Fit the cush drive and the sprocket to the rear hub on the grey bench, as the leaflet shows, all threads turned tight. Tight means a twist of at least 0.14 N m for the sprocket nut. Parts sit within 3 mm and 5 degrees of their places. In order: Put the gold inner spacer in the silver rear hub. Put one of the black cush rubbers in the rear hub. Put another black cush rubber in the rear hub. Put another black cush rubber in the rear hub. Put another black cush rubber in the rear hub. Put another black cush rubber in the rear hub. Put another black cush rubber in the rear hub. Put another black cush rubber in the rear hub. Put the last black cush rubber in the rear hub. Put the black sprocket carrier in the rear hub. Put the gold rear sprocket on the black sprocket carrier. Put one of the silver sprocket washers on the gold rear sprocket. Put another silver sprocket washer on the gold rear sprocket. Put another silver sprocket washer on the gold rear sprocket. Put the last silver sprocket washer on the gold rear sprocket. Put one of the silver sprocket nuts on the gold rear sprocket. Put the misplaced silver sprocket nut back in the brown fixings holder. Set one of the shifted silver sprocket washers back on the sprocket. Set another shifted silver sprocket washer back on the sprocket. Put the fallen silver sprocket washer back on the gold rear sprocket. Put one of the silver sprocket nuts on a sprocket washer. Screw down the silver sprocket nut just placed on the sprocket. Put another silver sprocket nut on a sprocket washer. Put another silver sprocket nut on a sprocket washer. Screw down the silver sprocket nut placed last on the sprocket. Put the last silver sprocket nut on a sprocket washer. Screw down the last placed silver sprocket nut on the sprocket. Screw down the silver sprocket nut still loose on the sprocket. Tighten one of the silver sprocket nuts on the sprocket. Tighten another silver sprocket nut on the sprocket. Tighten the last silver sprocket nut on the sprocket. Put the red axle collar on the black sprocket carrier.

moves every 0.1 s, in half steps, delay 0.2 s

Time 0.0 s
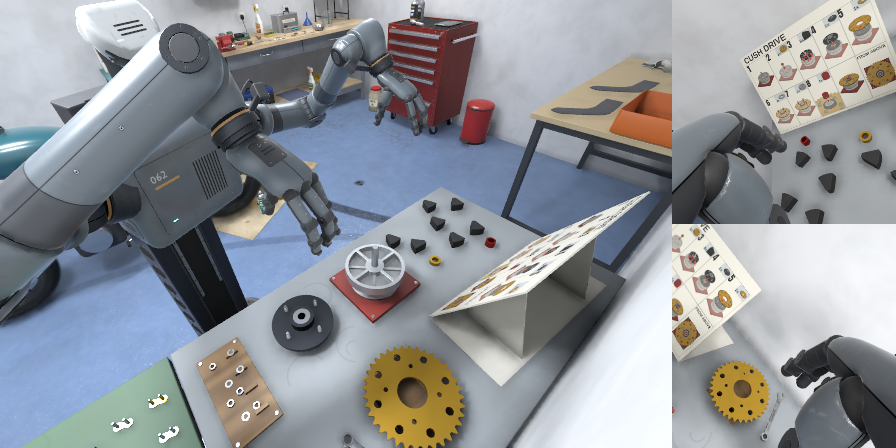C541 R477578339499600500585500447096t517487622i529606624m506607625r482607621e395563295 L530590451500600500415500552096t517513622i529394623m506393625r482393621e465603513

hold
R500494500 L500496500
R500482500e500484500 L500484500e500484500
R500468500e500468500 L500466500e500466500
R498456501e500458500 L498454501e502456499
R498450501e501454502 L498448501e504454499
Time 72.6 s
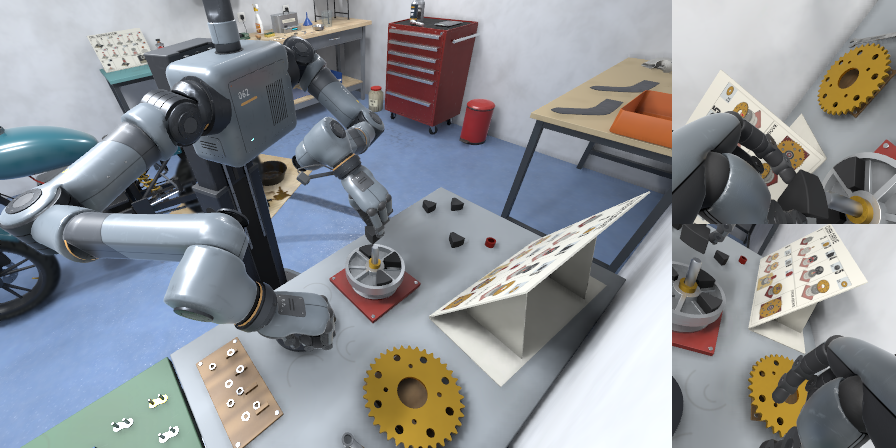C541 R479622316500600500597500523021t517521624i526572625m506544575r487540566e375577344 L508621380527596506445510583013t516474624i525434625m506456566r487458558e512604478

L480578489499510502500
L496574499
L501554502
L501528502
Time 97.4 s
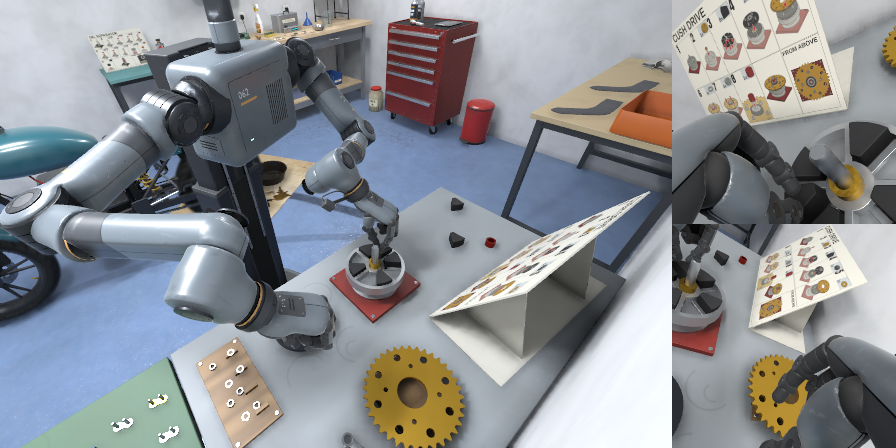C541 R479622316500600500597500523021t517521624i526572625m506544575r487540566e375577344 L517641392503600499404504527000t517464623i524447624m506456574r487460566e505615486

hold
hold
hold
L500504500
L500508500
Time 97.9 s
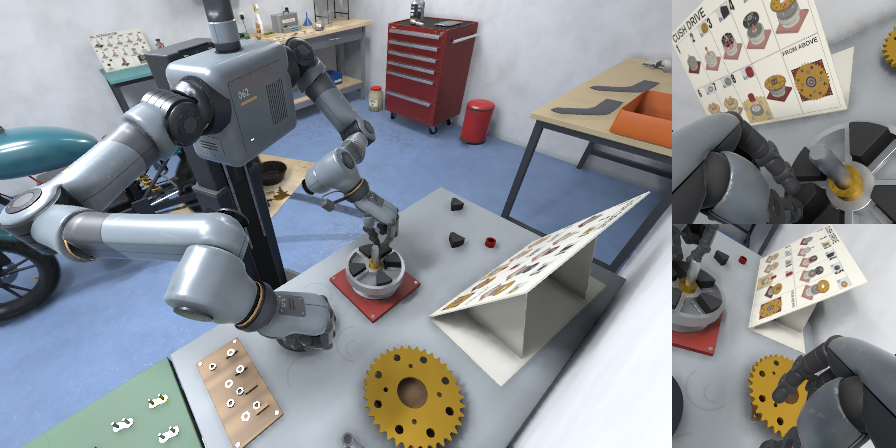C541 R479622316500600500597500523021t517521624i526572625m506544575r487540566e375577344 L517641392503600499404504527000t517463624i524444625m506456575r487460567e505615486

L500512500
L500510500
L500510500
L501510502
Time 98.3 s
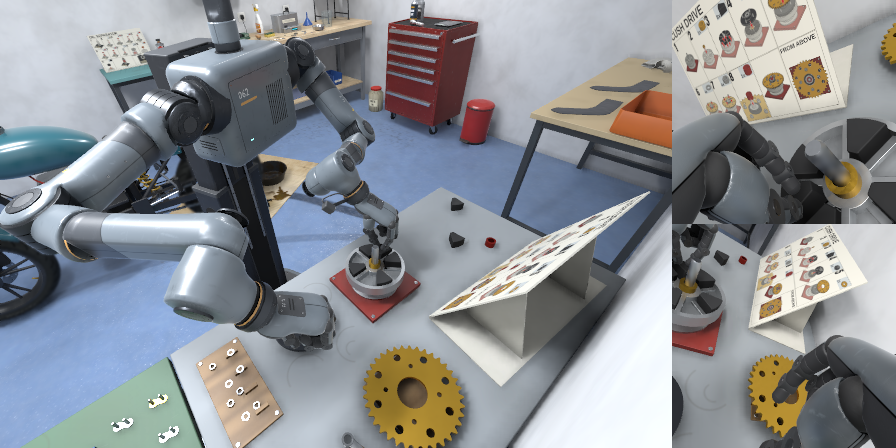C541 R479622316500600500597500523021t517521624i526572625m506544575r487540566e375577344 L517643391503600499404504527000t517463624i524444625m506456575r487460567e505615487

hold
hold
L500504500501500502500
hold
L501502502t500503500i500497501
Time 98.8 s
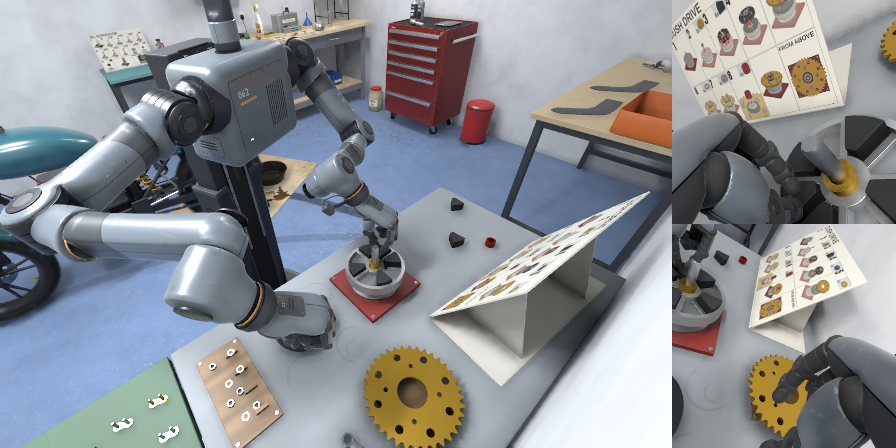C541 R479622316500600500597500523021t517521624i526572625m506544575r487540566e375577344 L517644391504600499404504527000t517463624i524444625m506456575r487460567e504615487

L501492502t500509500i501490501
L500482500t500514500i502483500
L500484500t500516500i502482500
Li501489500
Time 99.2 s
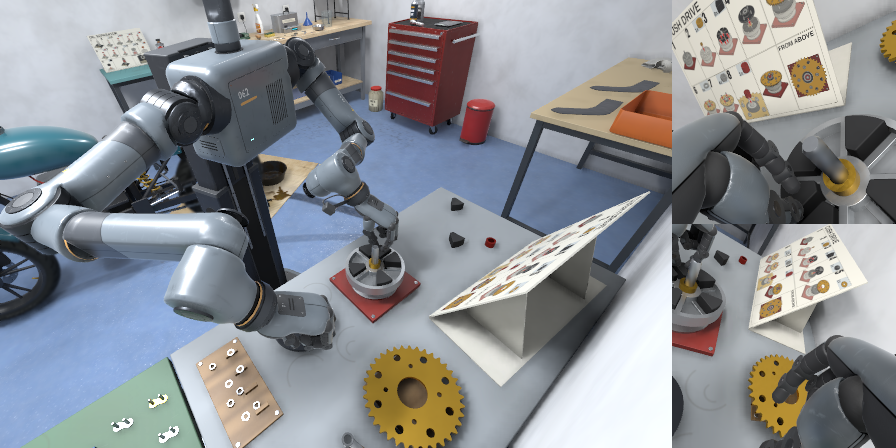C541 R479622316500600500597500523021t517521624i526572625m506544575r487540566e375577344 L517644392503600499404503527000t517465624i525441625m506456575r487460567e504615487

hold
Li500500499
Li500501500
L500496500t500501500i500500499
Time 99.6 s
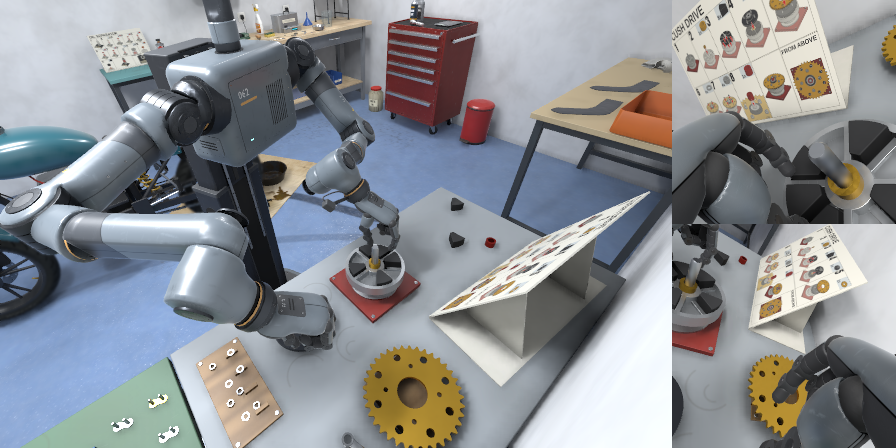C541 R479622316500600500597500523021t517521624i526572625m506544575r487540566e375577344 L517642392503600499404503527024t517480624i526425625m506456575r487460567e504615487

L505478505500498500500t500503500i500497501
L514460515502496499500i500497500e515488500
L539468537504490499500e519488518
L563488560506484498500e518494539
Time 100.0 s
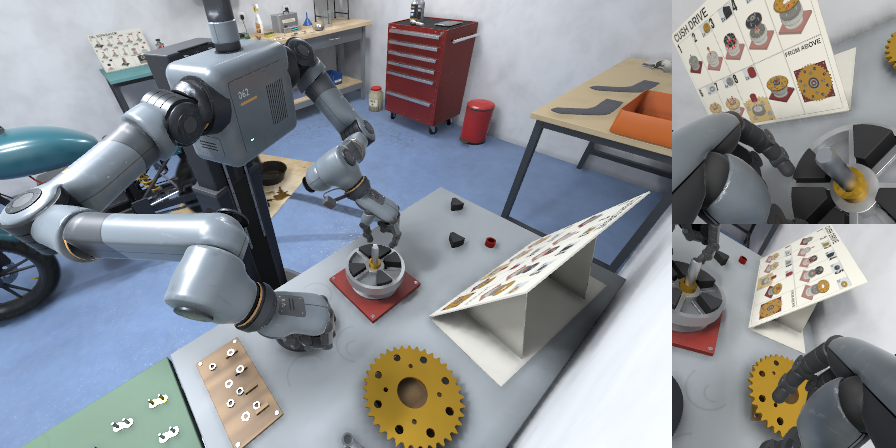C541 R479622316500600500597500523021t517521624i526572625m506544575r487540566e375577344 L518639392503600499404503526026t517483624i526424625m506456575r487460567e505615486

L575506573508480498500e517498547
L578514575510480499500
L577518573510480499500
L577518573510480497500
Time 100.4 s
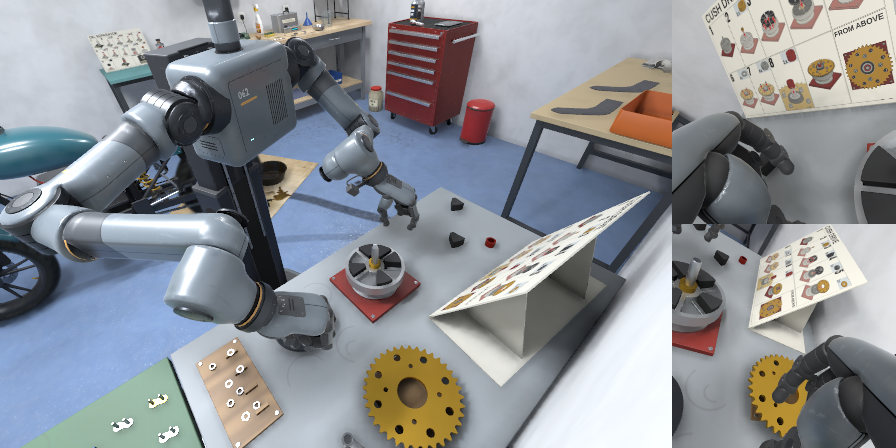C541 R479622316500600500597500523021t517521624i526572625m506544575r487540566e375577344 L531636406504600504401503514028t517484624i526423625m506456575r487460567e509613493

L578516575510480497500
L578516575510480497500e513488542
L578516575508480498500e513486540
L580516574508480498500e510488537
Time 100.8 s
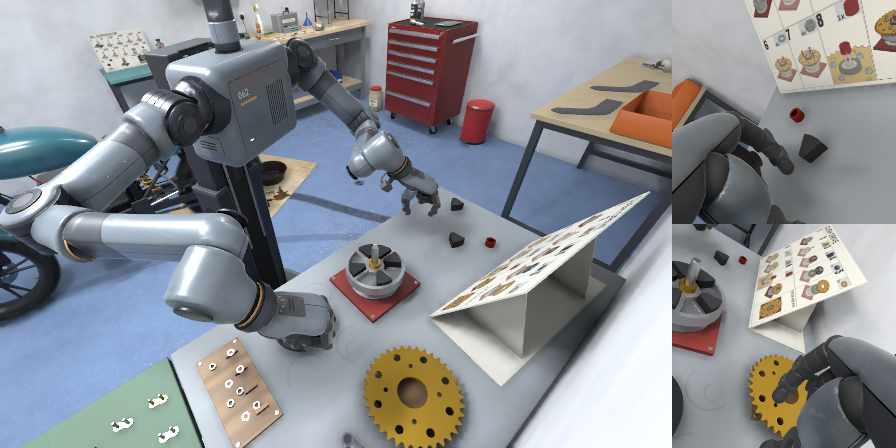C541 R479622316500600500597500523021t517521624i526572625m506544575r487540566e375577344 L548640422503599512400503499028t517484624i526423625m506456575r487460567e511613504

L577518573510480497500e508488531
L577516573510480497500e509486527
L577516573510480497500e508486523
L577518573510480497500e509486518
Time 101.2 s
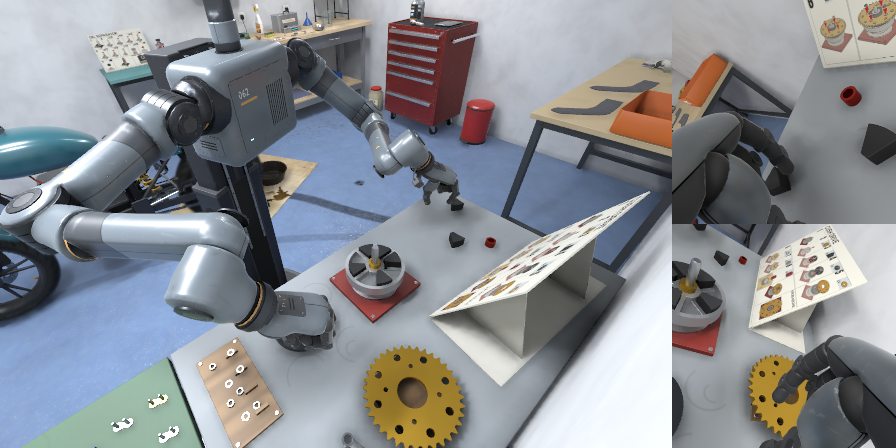C541 R479622316500600500597500523021t517521624i526572625m506544575r487540566e375577344 L565644439502598518401505484028t517484624i526423625m506456575r487460567e513610512

L572526570508482498500e508488514
L561536558506484498500e504494507
L537540538504490499500
L514538515502496499500
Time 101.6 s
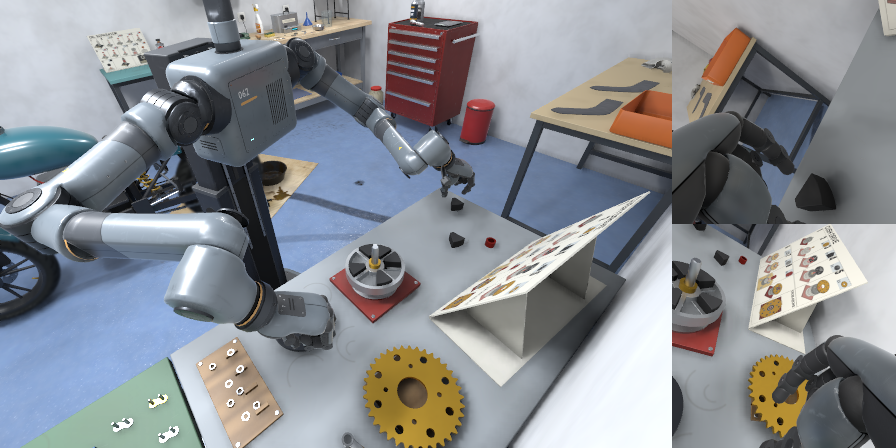C541 R479622316500600500597500523021t517521624i526572625m506544575r487540566e375577344 L581649455500597525405507471028t517484624i526423625m506456575r487460567e515607516

L502524501
L500508500
L500500500499500498500
hold
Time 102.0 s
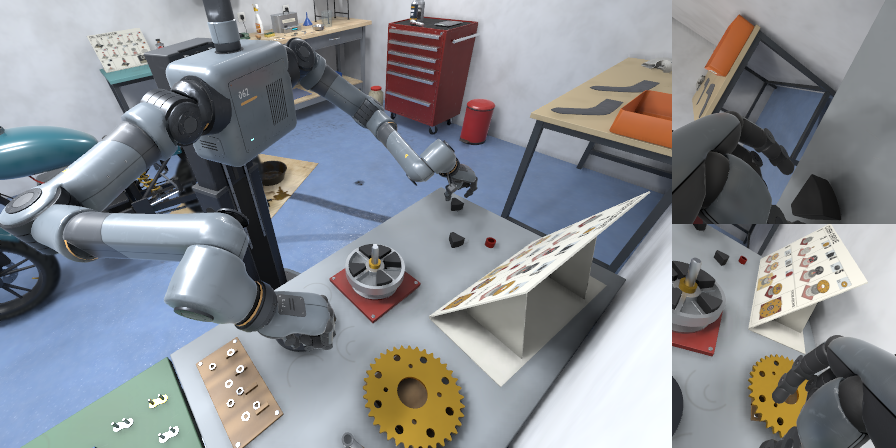C541 R479622316500600500597500523021t517521624i526572625m506544575r487540566e375577344 L585655458499597526406508468028t517484624i526423625m506456575r487460567e514608515

L500502500t500498500i500503500
L499510502500498500500t500495500m500500499r500500499
L499520504500496500500t500492499i499506499m500500497r500500497
L501524502t500498500i500501500m500501500r500501500
